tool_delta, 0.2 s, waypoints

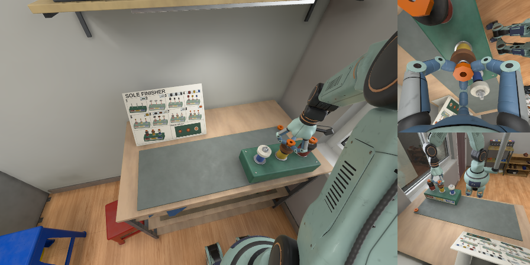R 394 543 393, -1 100 0, -73 0 -69, 29, tips 0 -24 131, 20 10 132, -19 11 132. Base. Camera 1534, 0 76 65, 100 0 0

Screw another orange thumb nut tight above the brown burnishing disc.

R499499502500500550485t500506498i493495496m507495496 B500500500
